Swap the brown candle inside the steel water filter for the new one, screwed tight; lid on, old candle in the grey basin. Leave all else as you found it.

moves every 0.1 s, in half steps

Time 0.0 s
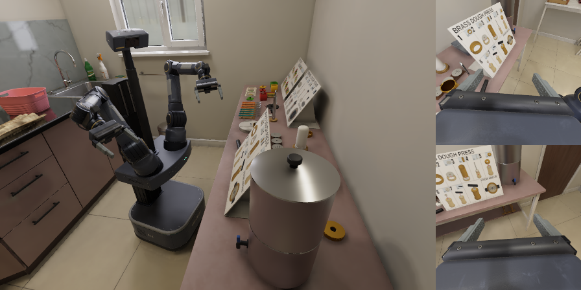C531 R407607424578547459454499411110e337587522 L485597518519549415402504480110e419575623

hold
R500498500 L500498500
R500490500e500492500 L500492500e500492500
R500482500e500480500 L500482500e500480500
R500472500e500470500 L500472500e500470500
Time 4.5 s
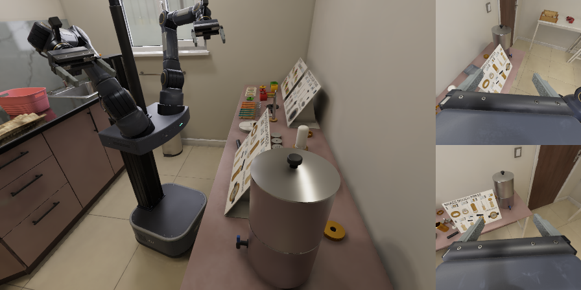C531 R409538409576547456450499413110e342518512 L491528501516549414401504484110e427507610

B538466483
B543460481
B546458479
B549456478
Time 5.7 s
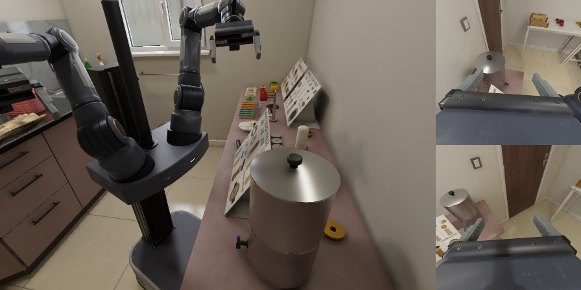C531 R414538329566547442434499424110e368518444 L511528403499549413400504503110e470507524

B542462481
B537467483
B533470485
B526476488
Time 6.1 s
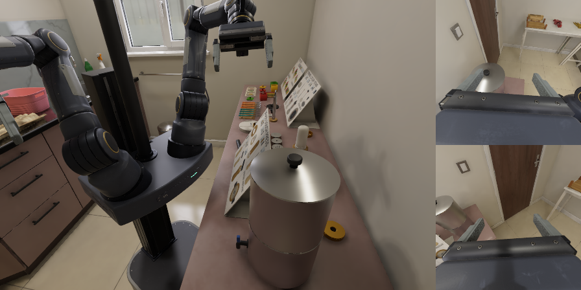C531 R412538309563547439431499428110e372518425 L513528378495549413400504508110e478507499

B521482491
B516487493
B509492496
hold
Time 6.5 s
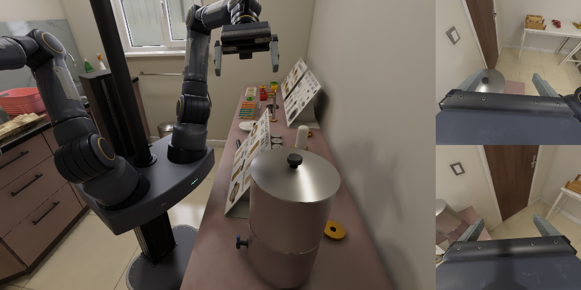C531 R412538302562547438430499429110e373518417 L514528369493549413401504510110e481507489

hold
hold
hold
hold
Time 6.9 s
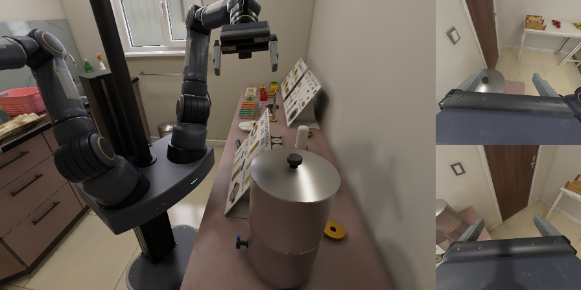C531 R411538302562547438430499429110e373518417 L514528370493549413401504510110e481507489

hold
hold
R522504500504492500497 L512500504504498499500
R549508498510484503500 L524500508508496499493
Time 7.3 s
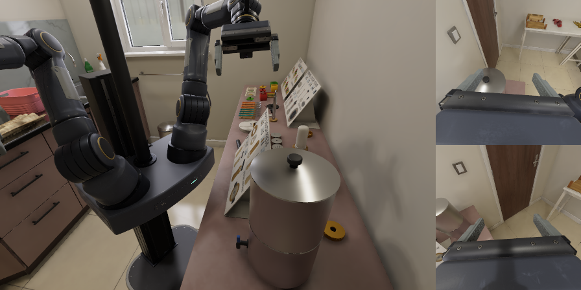C531 R414539303565549441432500426110e373518416 L515528370495551414400504509110e481507489

R578512495513476506492 L541500512512494497500
R596514499516470509487 L553502516514494497487
R608518503517468511500 L561506519517492495500
R614518507515466511496 L566512521521490494494
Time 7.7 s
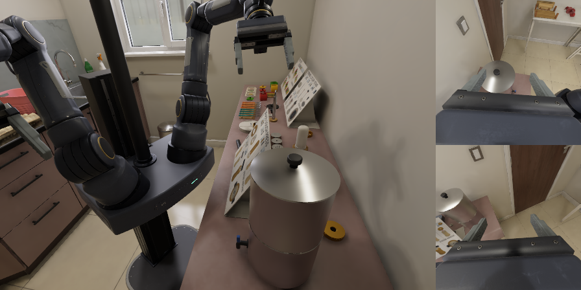C531 R432542302571558459447505415097e373510402 L525529373499559419400506505097e482505485

R611518510513468510500 L566516521521490494500
R614518516511468513495 L566518521521490494496
R612518518510470513500 L564522522522490496500
R609518522505470513496 L560524522522490496495
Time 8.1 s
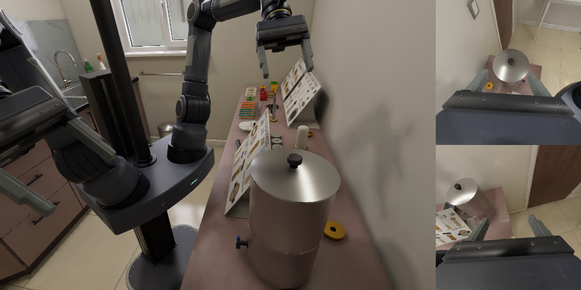C531 R459546305571568484470509405084e376503384 L541533378508572431400510498083e485502478

R610518528505470513500 L561526524523490493500
R605518532503474514496 L558528522521490494495
R604518535501474514500 L556532523521490494500
R603518539501474514496 L556534521521492494495
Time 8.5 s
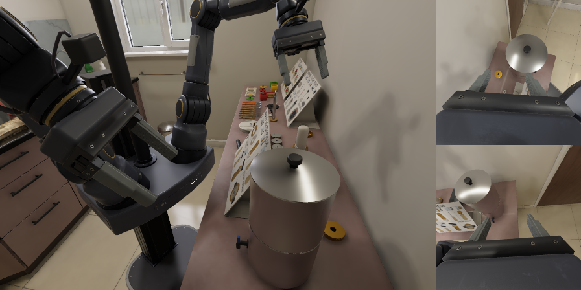C531 R482550312565576499488509401076e382500364 L553540383516581444401515494073e489501472

R601518544499474513500 L556536521521492494500
R598520548497474514496 L554538522524490495496
R595520551497474514500 L552540523524490495500
R595520555496474512496 L551542521521492494496
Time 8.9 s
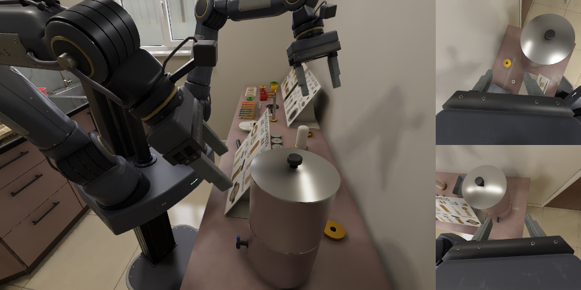C531 R504555322555583510507507401068e394502340 L565549387522589460402520490065e494500464

R592522559494476513500 L549544522521492494500
R587522563492476514496 L548542524521492494496
R586524567492476514500 L545542521521492494500
R585524568492478512500 L540540519519494495500
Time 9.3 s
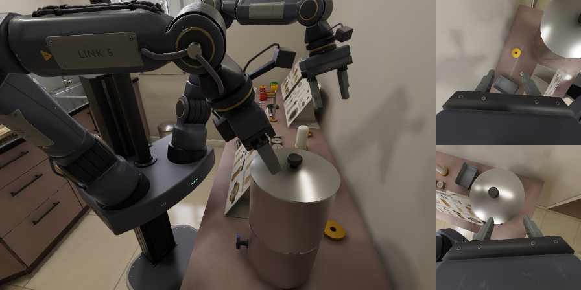C531 R523560335543589515524504403064e416508327 L576558391528593475404526489061e499501457

R572524564491480510500 L532534515516494496500
R562522560491482510496 L527526513511496496497
R543516545492486507500 L519518510507496497500
R529512531495490504500 L511514506506498498500
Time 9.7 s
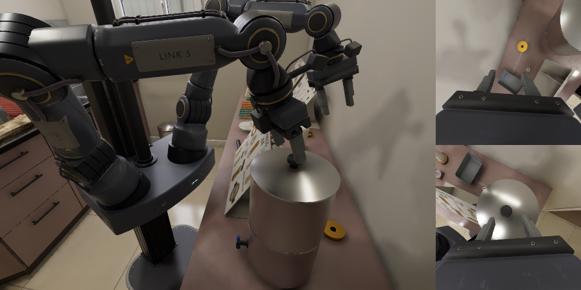C531 R536565346535593514535501406060e436512328 L581564393530594484405528488058e502501453

R513504516 L503506503
L498500501502500499500
R496498500499500498500
hold
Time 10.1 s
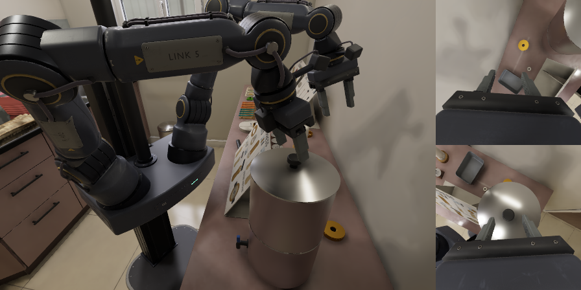C531 R537566348535593514537500407060e438513329 L582564393531594485405529488058e503502452

R497498499
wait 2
L496498500
R496496500 L494498500
hold
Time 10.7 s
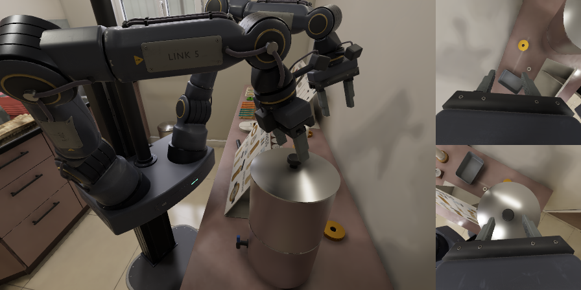C531 R537565347535593514537500407060e438513329 L582564393531594485405529488058e503502452

hold
R496500501
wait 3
R498498501
hold
hold
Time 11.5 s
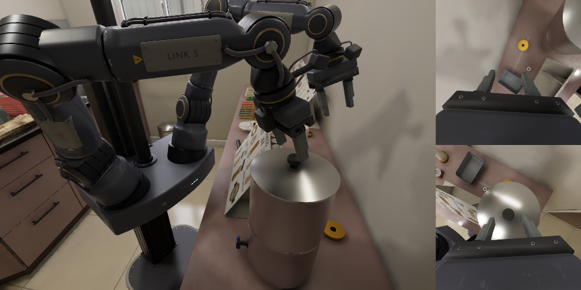C531 R537565347535593514537500407060e438513329 L581564393531594485405529488058e503502452

R501512504
R506524504
R510532505 L498498501
R511534506
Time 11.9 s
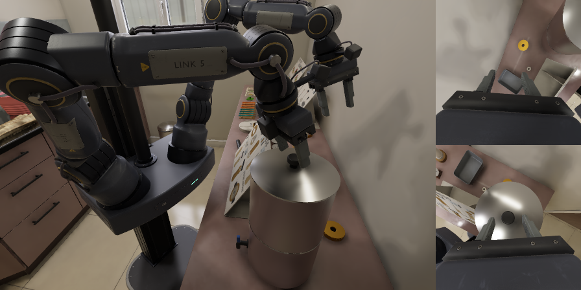C531 R539571348535593514537500407060e440514329 L581564393531594485405529488058e503502452

R509532507
R507524506
R501512504
R498504501
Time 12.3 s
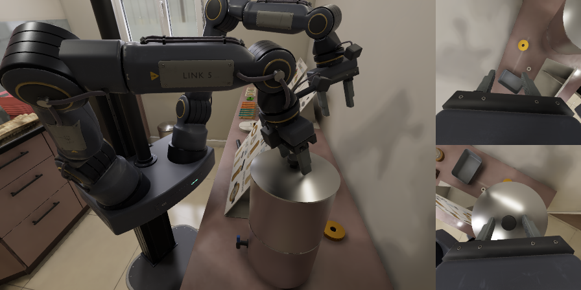C531 R540575349535593514537500407060e442515329 L582564393531594485405529488058e503502452

hold
R497498499500500500460
R498498501500500500460
R498498501500500500460
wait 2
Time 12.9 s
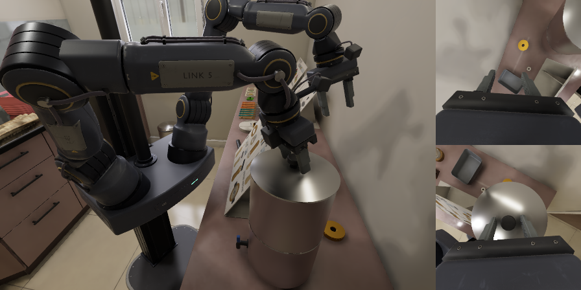C531 R540575349535593514537500407045e442515329 L581564393531594485405529488058e503502452

R496500501500500500460
R496500501500500500468
hold
hold
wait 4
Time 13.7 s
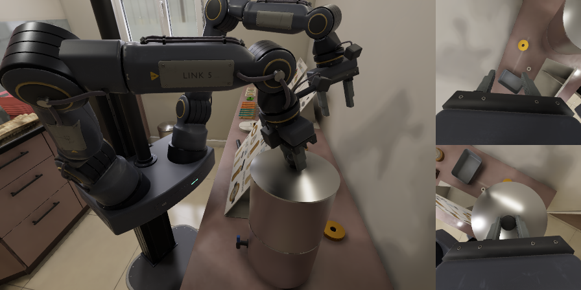C531 R540575349535593514537500407031e442515329 L581564393531594485405529488058e503502452

R498488501 L498498501507520497500
R496476500 L498498501516546492500
R494458496e495498498 L496498501523572489500
R486450491 L496498500529592486500
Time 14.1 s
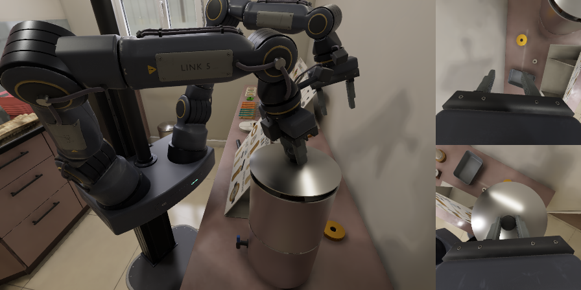C531 R540569348535593514537500407031e442515329 L581564394530594485410533528058e503502452

R459462467 L496498500532602483500
R431480443 L497498499534606482500
R415492432 L496496500534604482500
R412494429 L498498501534604482500
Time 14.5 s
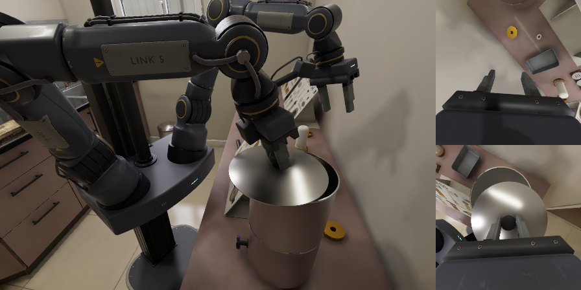C531 R526566337536592514537500407031e429511326 L581564393530594485462527588058e504502454

R412496429e420490488 L498498501534604482500
R415496430 L498498501534604482500
R415498430 L496498501534604482500
R415496430 L496498501534602482500
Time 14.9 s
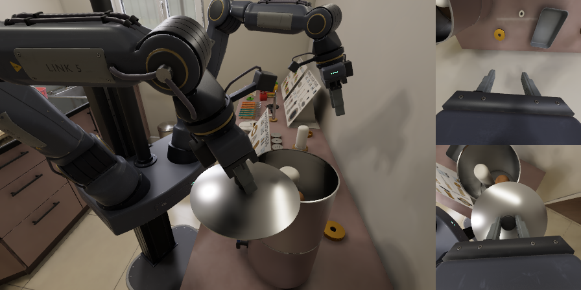C531 R508565322535592514537500407031e411508326 L581564393531594485537503593058e505503455

R413496431 L499500503535602484500
R416498434 L498498501535602484500
R424498437 L498498501534604482500
R431496445 L498498501534606482500
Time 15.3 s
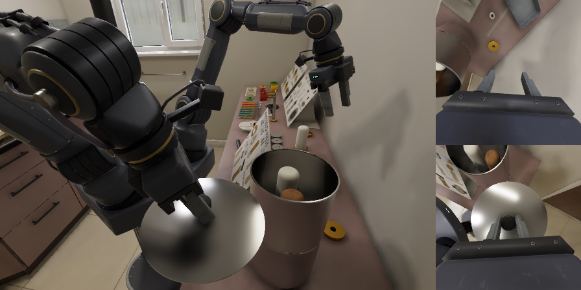C531 R491565308535593514537500407031e399506331 L581564393531594485589477539058e506503456

R447496458 L499500503534604482500
R463498471 L499500503534604482500
R482498488 L499498503535602484500
R492498497 L499498503535604484500
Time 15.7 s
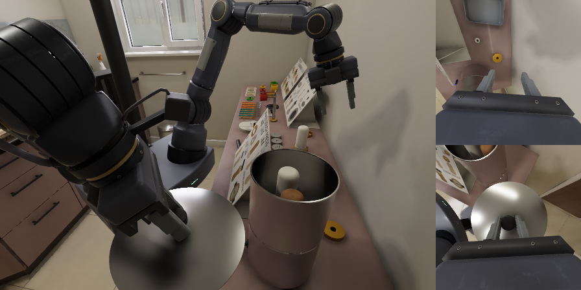C531 R484565303535593514537500407031e396505334 L581564393530594485586466461058e507504457

L498500501532602483500
L498500501534604482500
L498498501534604482500
L498498501534604482500
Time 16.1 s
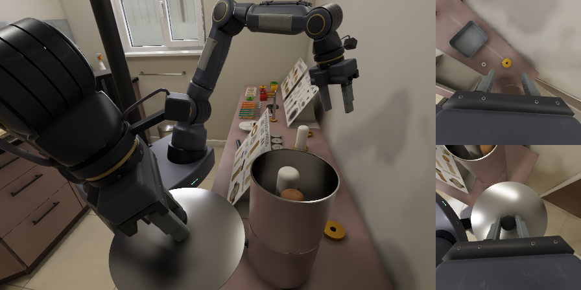C531 R484565302535593514537500407031e396505334 L581564393531594485528476407058e508505458

L497500503534604482500
L496500500531596486500
L483500485521564494500
L469504465511532502500
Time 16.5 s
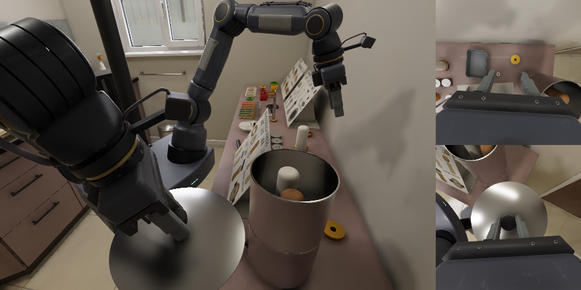C531 R484565303535593514537500407031e396505334 L579565391529595485471494404058e509505458

L453508445507518508500
L441510433509518512500
L433510423510520513500
L431510422510520513500
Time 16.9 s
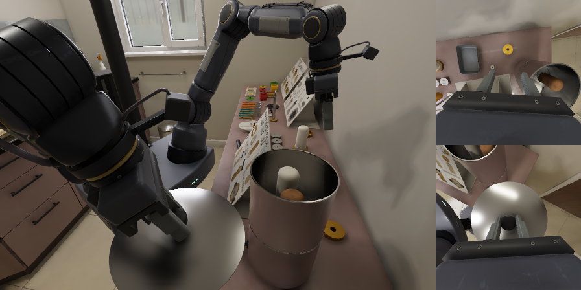C531 R484565302535593514537500407031e396505334 L567567376519598488458497409058e514507451

L428510421511520513500
L431510422511520513500
L433512421510520513500
L434512425510520513500
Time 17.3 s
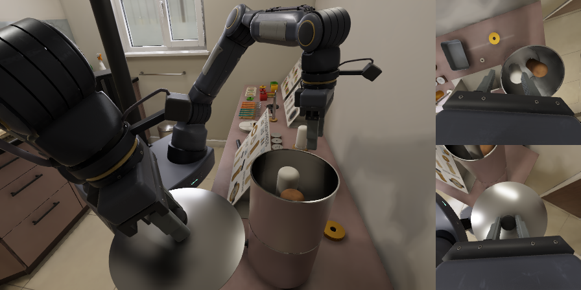C531 R484565302535593514537500407031e396505334 L553570359508600495445500416058e519511437

L440510433510518513500
L447506441509516512500
L462504457505512507500
L472504472502510506500
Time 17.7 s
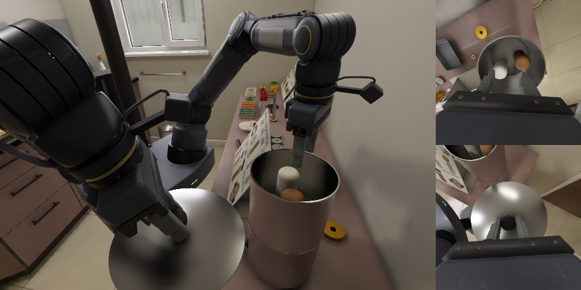C531 R484565302535593514537500407031e396505334 L542571347501600500437501423058e520515424

L485502489
R499498503 L495500498
hold
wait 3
R500498504 L501498504
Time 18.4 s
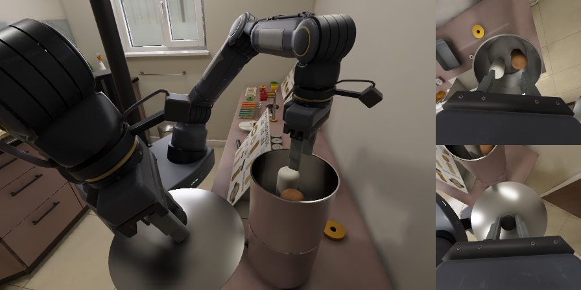C531 R484565302535593514537500407031e396505334 L541571346500600500435500424058e520516422

L502498506
hold
hold
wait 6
L489508483500504500500
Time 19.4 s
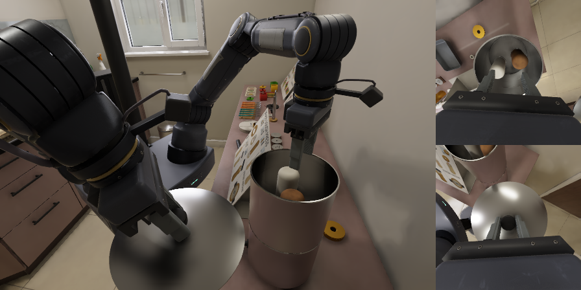C531 R484565303535593514537500407031e396505334 L542571347500600500435500424058e520516422

L480522465500508500500
L478540459500514500500
L482556471500516500500
L487568484500516500500
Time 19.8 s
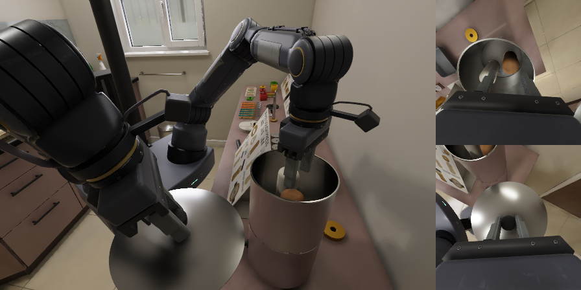C531 R484565302535593514537500407031e396505334 L538580339500600500429500430058e521520416

L495570498499514498500
L499566503499512498500
L501556504498508501500
L499546503
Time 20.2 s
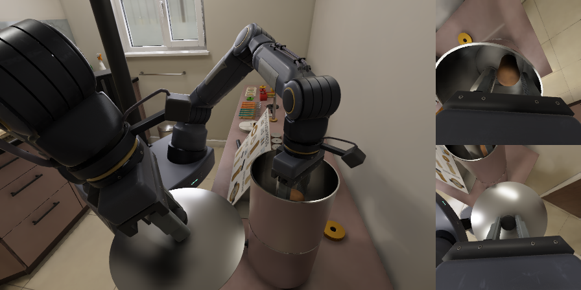C531 R484565303535593514537500407031e396505334 L537594338500600500423500436058e524523415

L499538503
L499520503
hold
hold
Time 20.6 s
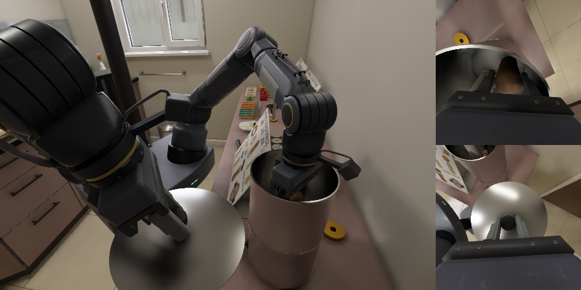C531 R484565303535593514537500407031e396505334 L537599338500600500423500436058e525524414

L499498503500500500460
L499498503500500500460
L501498502500500500460
hold
L501498502500500500490
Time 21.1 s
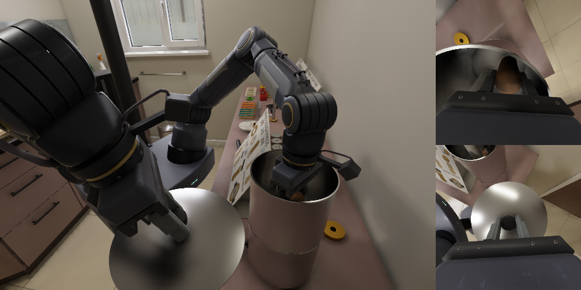C531 R484565303535593514537500407031e396505334 L537599338500600500423500436050e525524414

L501498502500500500490
L501498502500500500490
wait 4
L501506502
L501512502500496500500
L501514502500476500500
R501498502 L501514502500450500500
L501514502500420500500
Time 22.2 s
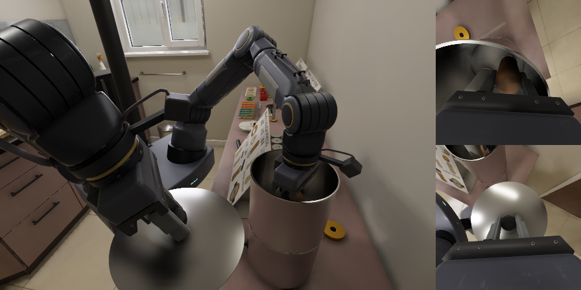C531 R484565303535593514537500407031e396505334 L537599338500600500430500428050e524524414

L501514502500398500500
L501514502500386500500
L501514502500382500500
L501514502500384500500
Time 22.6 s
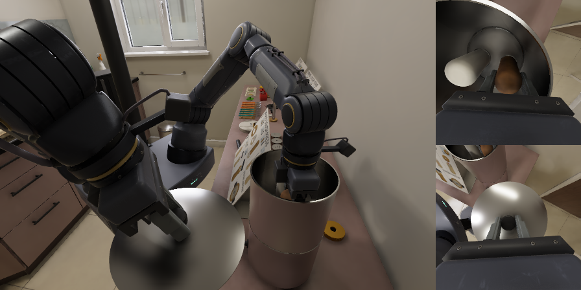C531 R484565303535593514537500407031e396505334 L537599338500600500508500400050e520521412

L501512502500386500500
L501512502500384500500
L499510503500386500500
L499510503500384500500
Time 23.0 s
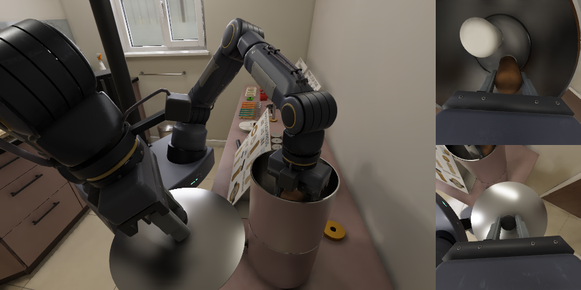C531 R484565303535593514537500407031e396505334 L537599338500600500572500430050e515518410

L499508503500386500500
L499508503500386500500
L499508503500384500500
L499506503500384500500
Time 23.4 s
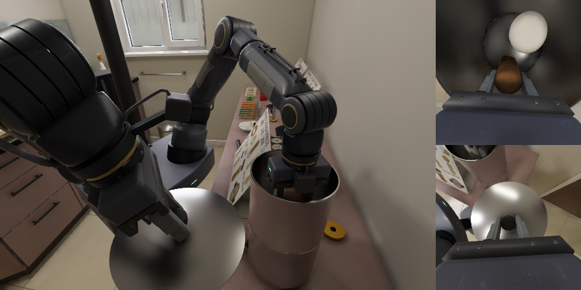C531 R484565303535593514537500407031e396505334 L537599338500600500598500517050e510516408

L499506503500386500500
L499504503500386500500
L499504503500386500500
L499502503500386500500
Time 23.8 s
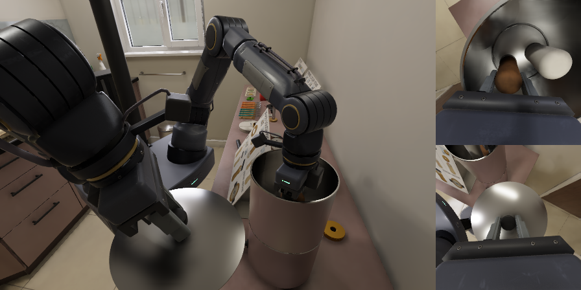C531 R484565303535593514537500407031e396505334 L537599338500600500562500578050e504515405

L499502503500382500500
L499500503500384500500
L499500503498384501500
L499500503498384501500
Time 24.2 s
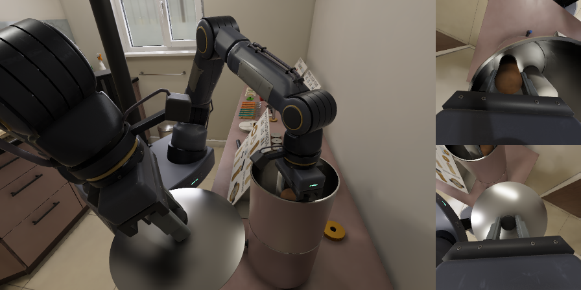C531 R484565302535593514537500407031e396505334 L537598338500600500472500596050e498515402

L501500502500388500500
L501498502500386500500
L499498503500388500500
L499498503500388500500
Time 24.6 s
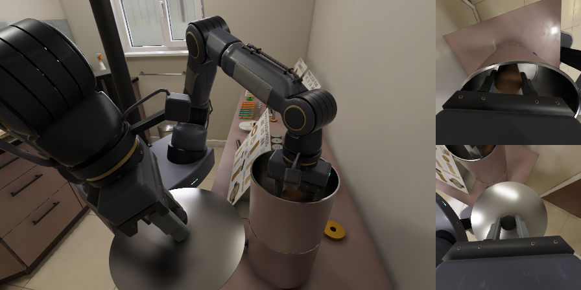C531 R484565302535593514537500407031e396505334 L537598338500600500410500544050e493515398

L499498503500394500500
L499498503500432500500
hold
hold
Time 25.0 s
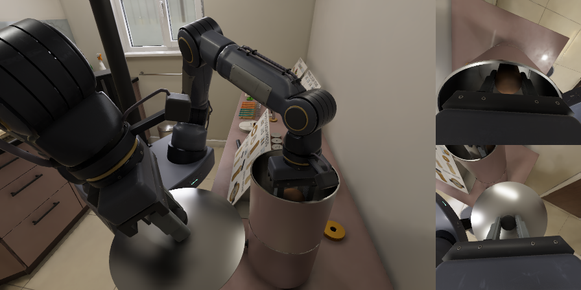C531 R484565303535593514537500407031e396505334 L537598338500600500400500495050e489516396

hold
L499500503500500500510
L499500503500500500507
hold
hold
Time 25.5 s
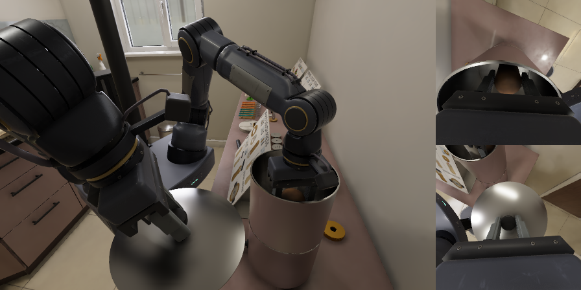C531 R484565302535593514537500407031e396505334 L537598338500600500400500495057e489516395

L501498504500526500500
L501498504500570500500
L500498504500600500500
L500498504500612500500
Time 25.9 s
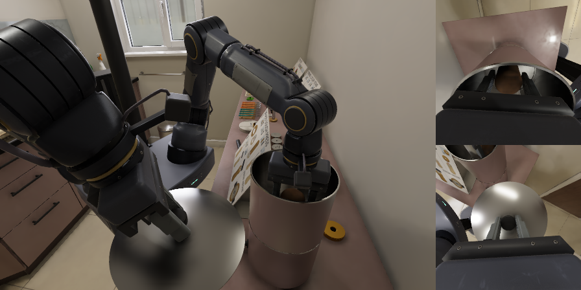C531 R484565302535593514537500407031e396505334 L537598338500600501411500546057e492515398

L499498503498612501500
L499500503498616501500
L500498504500616500500
L499498503500614500500
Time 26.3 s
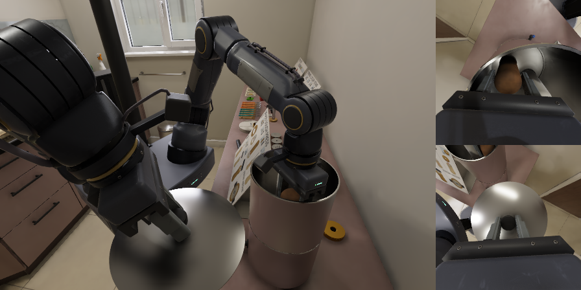C531 R484565303535593514537500407031e396505334 L537598338500600500476500597057e498515402

L501498502500612500500
L501498502500612500500
L499498503500612500500e521502511
L497500503500612500500
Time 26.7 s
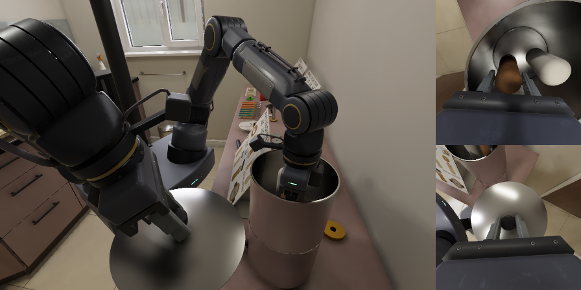C531 R485565303535593514537500407031e396505334 L537598338500600500555500584057e504515405

L499500503500614500500
L501500504500614500500
L500498504500612500500
L497498503500614500500
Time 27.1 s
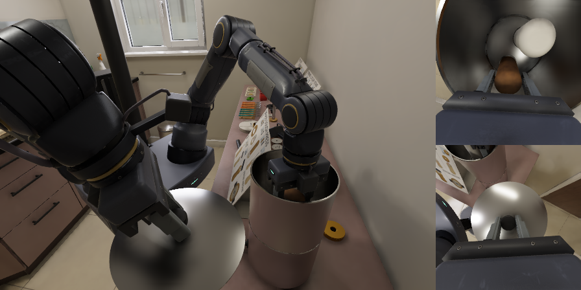C531 R485565303535593514537500407031e396504334 L537598338500600500599500514057e509516408

L499498503500612500500
L501498502500612500500
L501498502500614500500
L499500503500614500500
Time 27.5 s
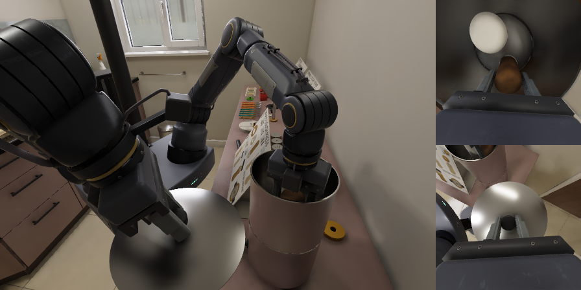C531 R485565303535593514537500407031e396504334 L537598338500600500578500437057e515518410

L499500503500612500500
L499498503500614500500
L499498503500614500500
L499498503500616500500
